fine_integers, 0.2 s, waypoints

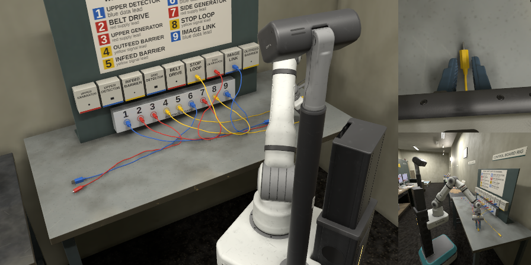R 219 -575 29, -30 -39 -87, -79 61 0, 21. Base. Camera -336 871 936, 52 -66 -54, -81 -59 -6
21925,-57517,2906,11716,-23889,3053,2090,0,0,0

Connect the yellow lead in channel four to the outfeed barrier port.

21566,-57993,1801,11614,-23930,3053,2090,-13,0,1
